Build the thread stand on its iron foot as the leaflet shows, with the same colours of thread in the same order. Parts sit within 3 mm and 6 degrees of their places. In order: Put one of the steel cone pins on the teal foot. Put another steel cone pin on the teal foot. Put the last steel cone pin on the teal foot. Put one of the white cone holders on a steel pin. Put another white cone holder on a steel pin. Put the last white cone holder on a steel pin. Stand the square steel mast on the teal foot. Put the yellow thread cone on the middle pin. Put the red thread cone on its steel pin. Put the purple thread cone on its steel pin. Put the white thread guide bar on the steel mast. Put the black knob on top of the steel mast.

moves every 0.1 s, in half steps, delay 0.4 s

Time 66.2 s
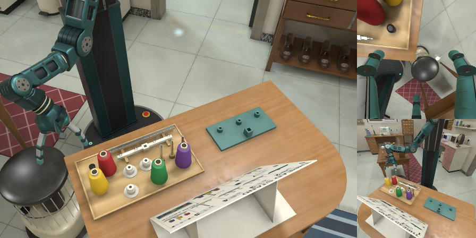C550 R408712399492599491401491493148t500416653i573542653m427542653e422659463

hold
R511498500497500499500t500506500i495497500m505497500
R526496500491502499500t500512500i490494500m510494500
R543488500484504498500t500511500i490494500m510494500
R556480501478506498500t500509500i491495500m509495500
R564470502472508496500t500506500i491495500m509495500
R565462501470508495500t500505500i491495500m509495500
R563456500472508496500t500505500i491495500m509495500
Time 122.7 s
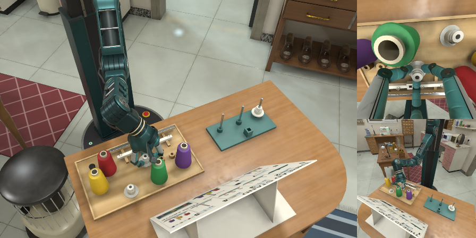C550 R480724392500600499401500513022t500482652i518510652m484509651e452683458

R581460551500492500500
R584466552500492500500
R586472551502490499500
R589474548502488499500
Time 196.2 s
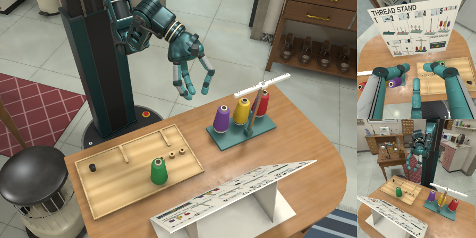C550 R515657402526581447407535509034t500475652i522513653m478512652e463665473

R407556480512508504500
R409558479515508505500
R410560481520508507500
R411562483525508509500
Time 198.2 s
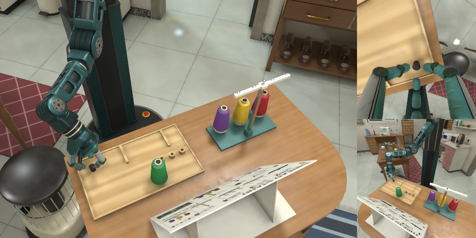C550 R434723387500600500409500541034t500475652i522513653m478512652e432658459

R500530500500500500500t500505500m504498500
R502522499t500506500i495497500m505497500
R502512499t500506500i495497500m505497500
Rt500505500i495497500m505497500
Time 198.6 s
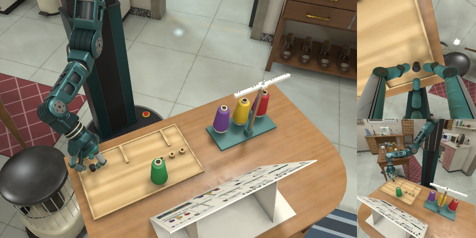C550 R434726387500600500409500541034t500475652i522513653m478513652e432658459

Rt500506500i495497500m505497500
Rt500504500i497498500m503498500
Rt500511495i486492492m514492492
Rt500521487i473485480m527484480
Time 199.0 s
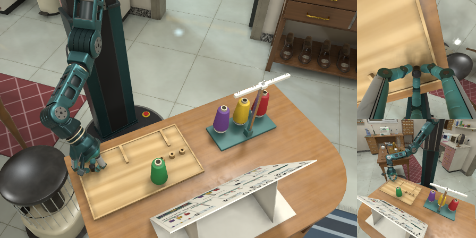C550 R434731387500600500409500541021t500482653i516509653m483510653e432657457

Rt500529480i465480469m535480469
R500496500t500527481i467481471m534480471
R500478500t500526482i467481472
R504454500t500526483i468482473
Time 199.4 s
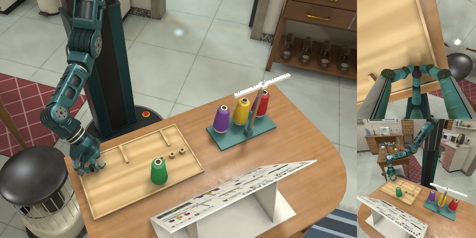C550 R434731387500600500409500541015t500485654i514508653m485508653e432657457

R521432504500498500500
R540420507
R558418511500496500500
R574420513502494499500
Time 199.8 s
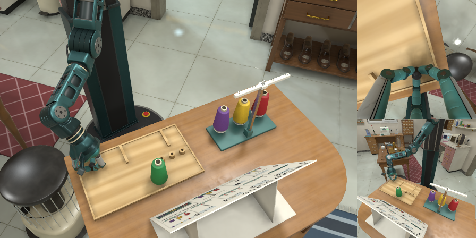C550 R434729387500600500409500541012t500487651i512507651m486508652e432657458

R585426517502492499500
R587432518502492499500
R590436519501494497500
R592436518499494498500
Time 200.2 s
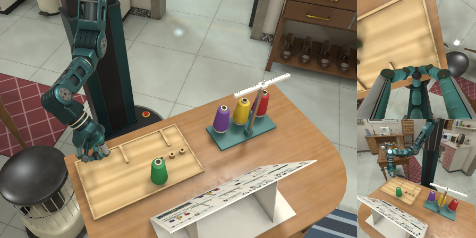C550 R442712389500600499408500540012t500487651i512507651m486508652e436660461

R593440520500492500500
R593442522502490499500
R593444522501492497500
R596446523501492497500
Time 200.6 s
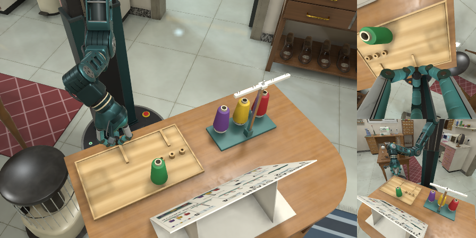C550 R461697393500600500406501535012t500487651i512507651m486508652e444661462

R596446523502490499500
R596448523500490500500t500525484i467483473
R597450525499492498500i467483474
R598450527501492497500i467483474
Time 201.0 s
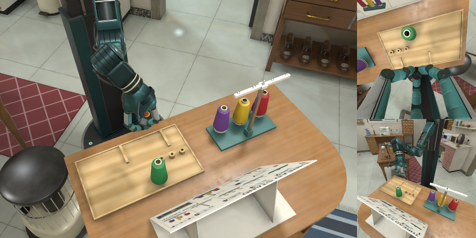C550 R482684398501600499404501529012t500487651i512507651m486508652e453659459

R598452527501492497500i467483474
R598454527499492498500i467483474
R600456528499492498500i467483474m534481471
R600456528500492500500i467483474m534481471
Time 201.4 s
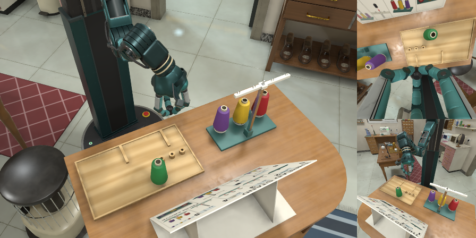C550 R500674402501600500403501523012t500487651i512507651m486508652e465654457

R598458529500492500500i467483474m535481471
R599462531499492498500i467483474
R602466532499494498500i467483474
R602470534499494498500i467483474
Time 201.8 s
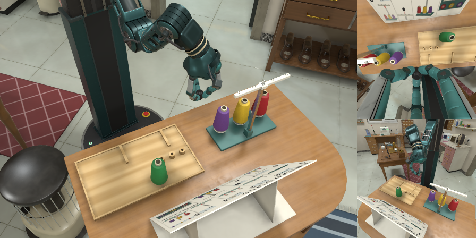C550 R525662409502600500401502516012t500487651i512507651m486508652e479646456

R602480532499494498500i467483474
R597492531499496498500i467484473
R578510526i467484473m535481470
R556526520i467484473
